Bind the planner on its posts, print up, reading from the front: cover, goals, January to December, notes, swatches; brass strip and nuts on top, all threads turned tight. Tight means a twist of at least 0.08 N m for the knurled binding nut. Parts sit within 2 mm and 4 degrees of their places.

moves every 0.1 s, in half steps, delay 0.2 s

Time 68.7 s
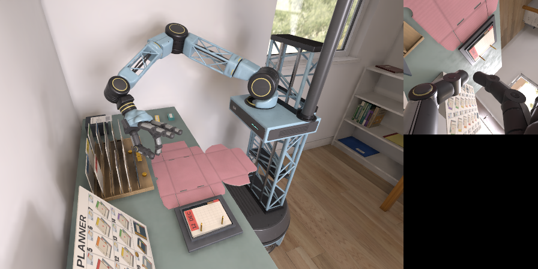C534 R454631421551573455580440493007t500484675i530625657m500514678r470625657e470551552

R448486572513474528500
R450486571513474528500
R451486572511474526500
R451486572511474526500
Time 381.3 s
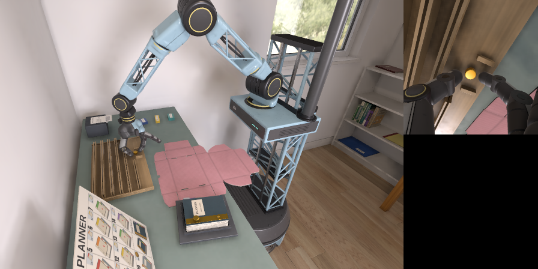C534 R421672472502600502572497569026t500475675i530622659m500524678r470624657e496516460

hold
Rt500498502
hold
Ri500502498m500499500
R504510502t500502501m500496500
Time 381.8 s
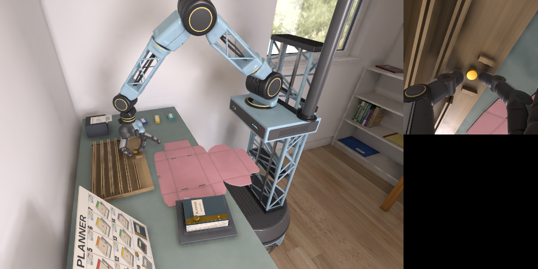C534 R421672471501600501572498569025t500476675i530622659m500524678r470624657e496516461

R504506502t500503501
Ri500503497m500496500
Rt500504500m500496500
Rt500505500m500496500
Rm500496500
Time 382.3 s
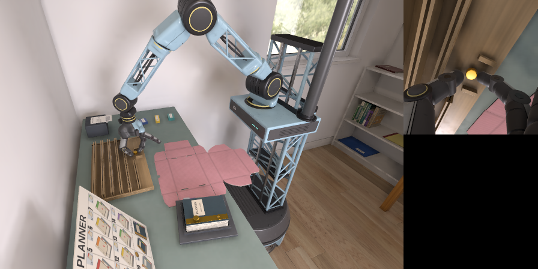C534 R421671471501600501572498569021t500476676i530621660m500520678r470624657e496516461

R504506502t500506500
R505502504t500502500m500499500
R505486504t500505498i500503498m500495498r500499501
R504464502502498499500t500508497i500499501m500490496r500494505
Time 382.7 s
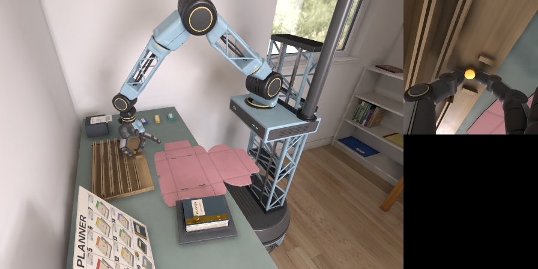C534 R421671471502600501572498569017t500477677i530621660m500517678r470624657e496516461

R500432500502478499500t500508497i500494505m500489496r500493506
R504414495502452499500t500504498i500492506m500493497r500492506
R514414485500422500500i500493506m500494498r500492506
R529426469499400498500t500505498i500495504m500493497r500492506
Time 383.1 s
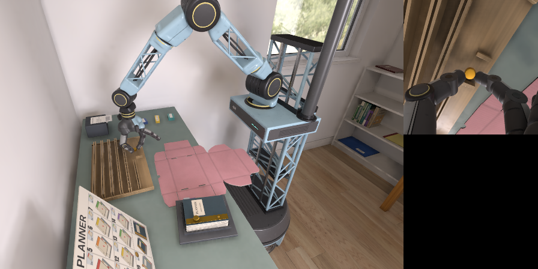C534 R422664472502600502568497574014t500479676i530620661m500516678r470620661e500511462

R547450452500390500500t500506498i500493505m500492497r500492505e542446541
R558476441500388500500t500507498i500495504m500490497r500492505
R565492436500388500500t500508497i500497502m500489496r500492505
R567498432499390498500m500488495r500492505
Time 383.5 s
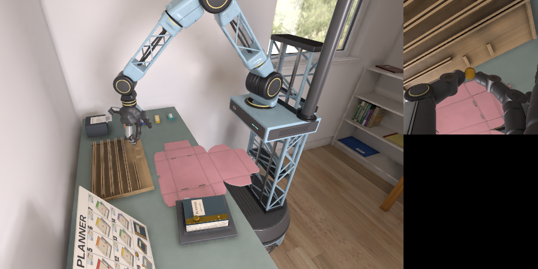C534 R429648464500600503495497600014t500479676i530610669m500516678r470608669e512496472

R566498431499390498500t500508497r500492504
R565498433499390498500t500509497i500501499m500487495
R567498435499390498500r500496502
R565500433497388500500r500497501
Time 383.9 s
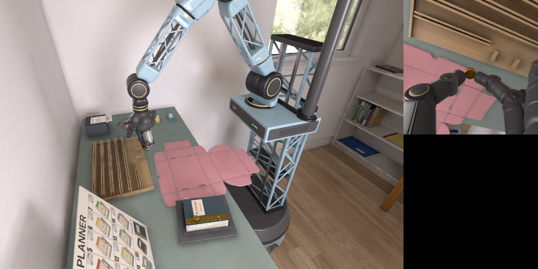C534 R443647449497600502423497563013t500479676i530606672m500516677r470599675e517492475

R564500435497388500500
R564500435499390498500
R564498435499390498500
R565498433497388500500
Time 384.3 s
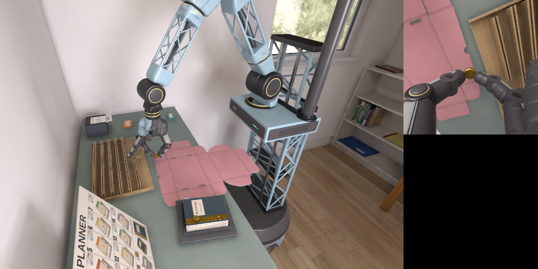C534 R456648437497600500400497495013t500479676i530603673m500515677r470595676e519490478

R564498435497388500500
R565500433497390500500
R565500433499390498500e477512509
R565500433499390498500e473516507
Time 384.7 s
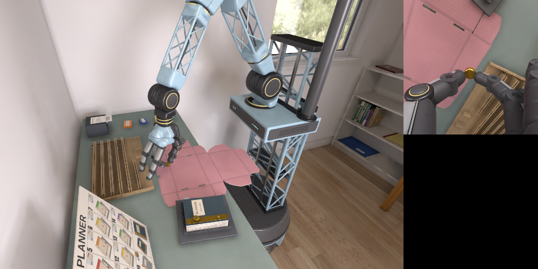C534 R471647421498600497445496416013t500479676i530603674m500516677r470595676e518489480

R564500435497390500500e471520501
R563500433497388500500e468522496
R563498433497388500500e464528491
R564500432499390498500e463532487
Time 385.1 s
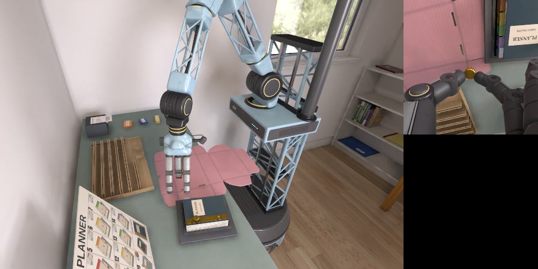C534 R483647408501600496515496401013t500479676i530603674m500516677r470595676e514492481

R565500433499390498500e462536481
R565500433497388500500e459540478
R564498435497388500500e460544472
R565500433498388501500e460548465
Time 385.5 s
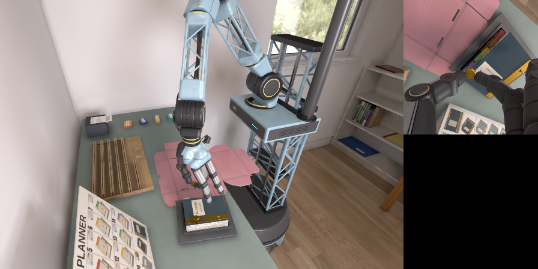C534 R499647392504600499589496454013t500479676i530603674m500516677r470595676e504501476

R564502432498390501500
R562508436497394500500
R548520451497412500500
R533528467497436500500
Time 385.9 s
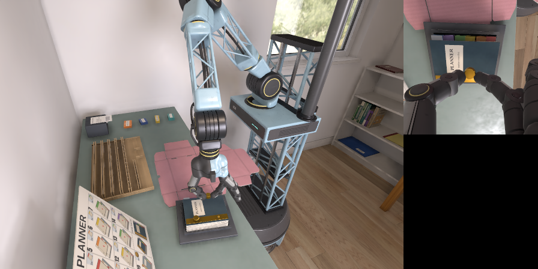C534 R511647379504600501597496525013t500479676i530603674m500516677r470595676e498509470

R516520484499466498500
R505506497
R501498502498500501500t500507497m500490496
Rt500504499m500494498
